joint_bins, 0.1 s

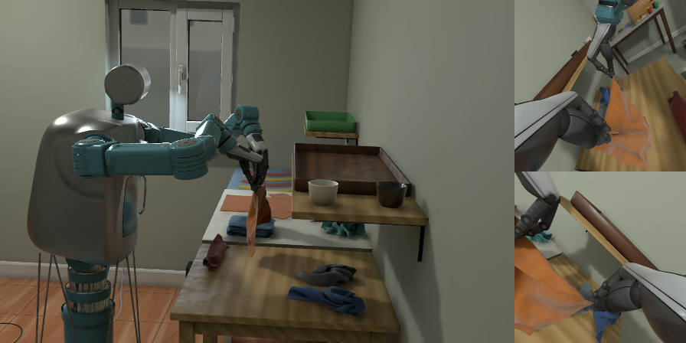R joints 107 25 -81 115 51 -96 85, 537 -49 269, 17 0 -98, 98 -1 17, 0, tips 14 44 125, 24 48 125, 5 48 126. L joints 79 40 -43 104 82 -82 -4, 540 137 268, 5 -9 -99, -52 85 -10, 0, tips 14 -38 125, 21 -48 125, 5 -50 125. Torso joints 224. Base. Camera 613 -1930 710, -4 98 -21, 100 4 4

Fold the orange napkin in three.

128 128 128 128 128 128 128 0 128 128 128 128 128 128 128 128 128 128 128 128 128 128 128 128 0 128 128 128 128 128 128 128 128 128 128 128 128 128
